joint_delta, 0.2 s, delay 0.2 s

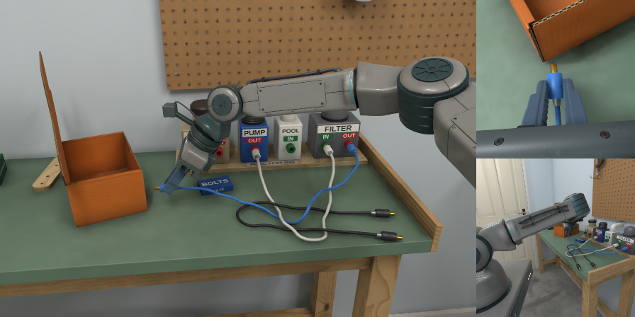R joints -21 75 71 72 -55 45 -25, 403 636 876, -16 56 -81, 96 28 1, 16. Torso joints 481. Camera -285 277 1333, 85 26 -46, 28 -96 -1

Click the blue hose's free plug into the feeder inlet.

R497398405574470403749484
